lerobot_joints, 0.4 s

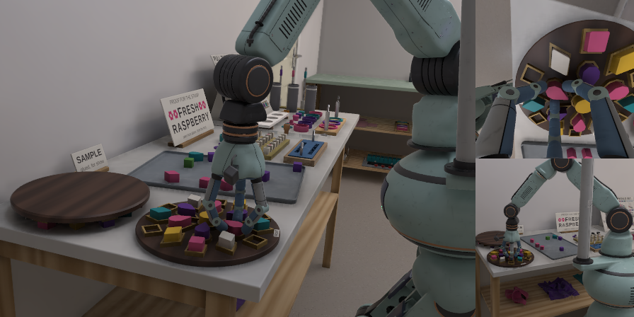R joints -57 41 99 -10 37 77, 260 442 38, 0 0 -100, 98 -19 0, 29, tips 0 -23 146, 20 11 147, -20 11 146. Torso joints 280. Base. Camera -58 1112 365, 41 -87 -27, -89 -44 5
{"j1.pos": -57.2, "j2.pos": 40.6, "j3.pos": 99.0, "j4.pos": -10.5, "j5.pos": 36.9, "j6.pos": 76.6, "grip.pos": 21, "thumb_x.pos": 0.0, "thumb_y.pos": -22.8, "thumb_z.pos": 146.5, "index_x.pos": 19.9, "index_y.pos": 11.0, "index_z.pos": 146.7, "middle_x.pos": -19.5, "middle_y.pos": 11.1, "middle_z.pos": 146.4, "t1.pos": 280.4, "forward.pos": 0.0, "left.pos": 0.0, "turn_left.pos": 0.0}

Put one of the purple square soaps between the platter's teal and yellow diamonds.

{"j1.pos": -56.9, "j2.pos": 36.4, "j3.pos": 100.7, "j4.pos": -9.9, "j5.pos": 39.2, "j6.pos": 75.5, "grip.pos": 21, "thumb_x.pos": 0.0, "thumb_y.pos": -22.7, "thumb_z.pos": 146.9, "index_x.pos": 20.0, "index_y.pos": 11.2, "index_z.pos": 146.6, "middle_x.pos": -20.0, "middle_y.pos": 11.7, "middle_z.pos": 147.0, "t1.pos": 280.4, "forward.pos": -0.1, "left.pos": 0.1, "turn_left.pos": 0.0}
